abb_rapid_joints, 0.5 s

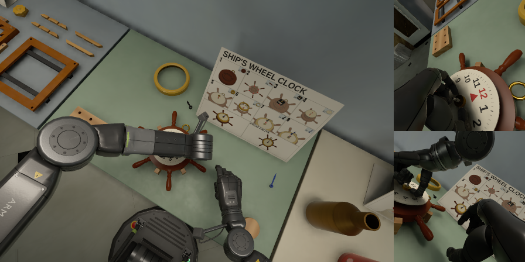R joints 58 43 -97 107 -18 -35 95, 477 -50 96, 37 32 -87, 77 42 48, 30, tips 14 16 125, 15 77 125, 6 43 74, -10 40 66, -22 39 59. L joints 80 9 -113 64 -101 98 -18, 489 145 61, 0 -1 -100, 22 -98 1, 16, tips 18 -26 106, 17 -70 108, 7 -44 69, -10 -41 62, -22 -40 55. Torso joints 378. Base. Camera 361 9 788, 30 11 -95, 50 -86 6
T_ROB_R: MoveAbsJ [57.9,42.9,-96.6,107.3,-17.7,-35.1,94.8], vmax, fine, tool0;
T_ROB_R: g_MoveTo 29.6;
T_ROB_R: Set_thumb [14.4,15.8,124.6];
T_ROB_R: Set_index [15.3,77.3,125.1];
T_ROB_R: Set_middle [6.1,43.5,74.5];
T_ROB_R: Set_ring [-10.0,40.1,66.2];
T_ROB_R: Set_little [-21.5,38.7,59.2];
T_ROB_L: MoveAbsJ [79.6,9.2,-112.9,64.2,-101.2,98.1,-18.3], vmax, fine, tool0;
T_ROB_L: g_MoveTo 16.0;
T_ROB_L: Set_thumb [18.1,-25.8,106.4];
T_ROB_L: Set_index [16.9,-69.6,107.6];
T_ROB_L: Set_middle [6.6,-44.0,69.1];
T_ROB_L: Set_ring [-10.2,-40.6,61.6];
T_ROB_L: Set_little [-21.7,-40.0,55.5];
Set_torso [377.9];
Set_base [0.0,0.0,0.0];

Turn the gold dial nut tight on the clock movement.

T_ROB_R: MoveAbsJ [57.9,42.9,-96.6,107.4,-17.7,-35.1,94.8], vmax, fine, tool0;
T_ROB_R: g_MoveTo 29.4;
T_ROB_R: Set_thumb [14.6,16.0,124.6];
T_ROB_R: Set_index [15.3,77.8,125.2];
T_ROB_R: Set_middle [6.1,44.0,74.8];
T_ROB_R: Set_ring [-10.3,40.1,66.7];
T_ROB_R: Set_little [-21.3,38.6,59.3];
T_ROB_L: MoveAbsJ [73.5,2.4,-101.0,31.2,-83.8,106.2,7.7], vmax, fine, tool0;
T_ROB_L: g_MoveTo 15.2;
T_ROB_L: Set_thumb [17.3,-25.9,106.4];
T_ROB_L: Set_index [17.0,-68.6,107.2];
T_ROB_L: Set_middle [6.6,-43.5,73.6];
T_ROB_L: Set_ring [-10.2,-40.6,64.6];
T_ROB_L: Set_little [-21.6,-39.8,58.0];
Set_base [-0.1,0.1,0.0];
